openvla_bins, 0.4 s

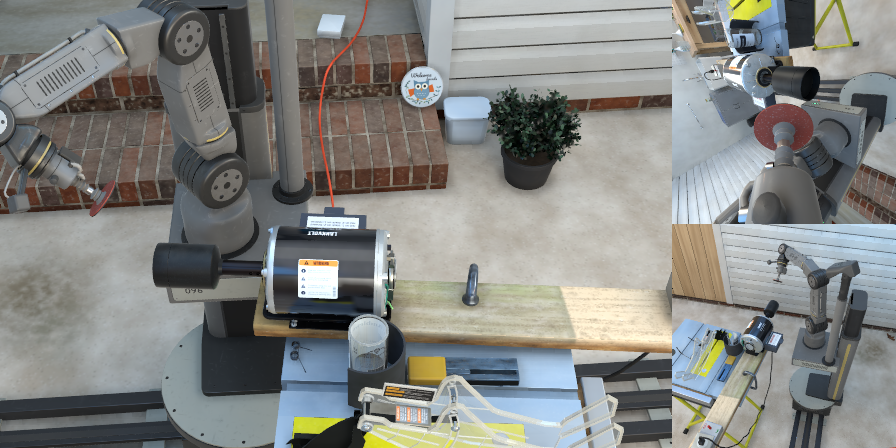R -364 -40 1375, 74 53 42, -67 58 46, 0. Base. Camera 2090, -2 -72 -69

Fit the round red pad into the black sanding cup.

129 157 155 124 164 90 0 128 128 128
